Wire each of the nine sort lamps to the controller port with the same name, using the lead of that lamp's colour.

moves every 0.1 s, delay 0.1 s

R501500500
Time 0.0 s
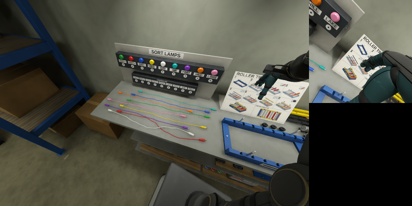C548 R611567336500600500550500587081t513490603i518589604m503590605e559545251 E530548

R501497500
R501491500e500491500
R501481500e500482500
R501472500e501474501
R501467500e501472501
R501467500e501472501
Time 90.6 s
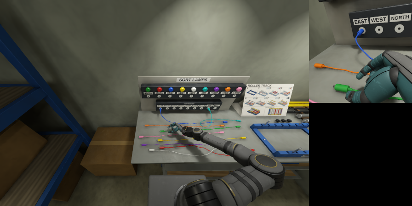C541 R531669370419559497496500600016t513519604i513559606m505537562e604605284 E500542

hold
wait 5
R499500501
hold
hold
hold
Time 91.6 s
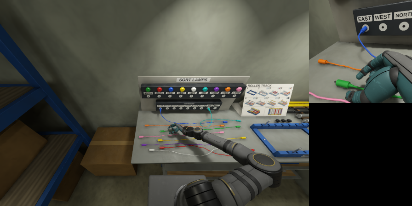C541 R531670369419559492491501600016t513519604i513559606m505537562e603606285 E500542

R492504504
R483508507
R474513510501501500500
R470516511
R472517510
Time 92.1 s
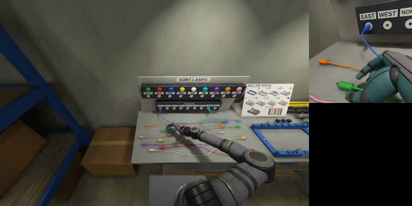C541 R526672371419559493492500600016t513519604i513559606m505537562e602608289 E500542

R478517508500501500500
R486515505
R492512502
R497508501
R499504500
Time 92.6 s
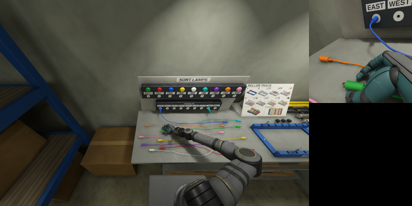C541 R519679374419559494493500600016t513519604i513559606m505537562e599614295 E500542

hold
hold
Rt499505500i500494500
hold
R500501500500500500500t499505500i500494500
Rt499504500i500493500
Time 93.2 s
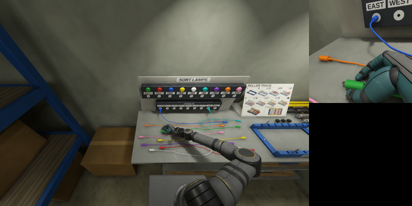C541 R519679374419559494493500600011t514523605i513556606m505537562e599615295 E500542

R500501500t499504500i500493500
Rt499505500i500492499
Rt499505500i501491499
Rt499504499i500493498
Rt500510496i502487495m500500498
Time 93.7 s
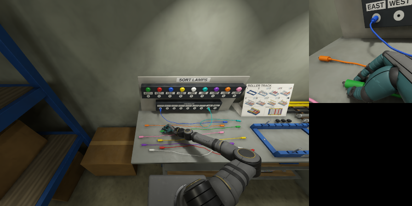C541 R519679374419559494493500600005t514526605i513550607m505537562e599615295 E500542

Rt500517494i503482492m500500497
Rt501519493i504482492
Rm500500497
hold
Rm500500497
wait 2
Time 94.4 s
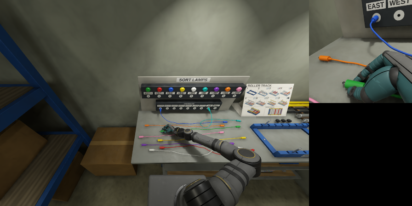C541 R519679374419559494493500600004t514526605i513548606m505537557e599615295 E500542

Rm500500498
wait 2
Rm500500498
R500495500
R500484500
R501472501500502500500t500516495i502485494m500501499
R502463501500505500500t500510497i502490497
R504461502500510500500t500509497i501492497
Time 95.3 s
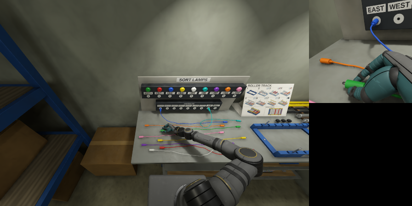C541 R519675374419559495493500600004t513526605i513548606m505537553e599612294 E500542

R506463503500515501500
R508468505500520501500
R509471506500524500500
R509473506500525500500
R509474506500526500500
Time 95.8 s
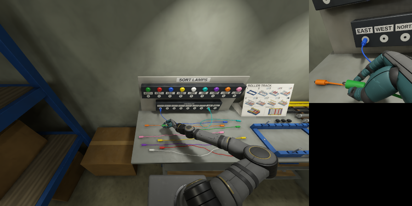C541 R521661376420558512514500599005t513526604i513549606m505538553e601600290 E500542

R509476506500526500500
R510477507500526500500e495484501
R511480508500526500500
R513483510500526500500
R514488512500526500500
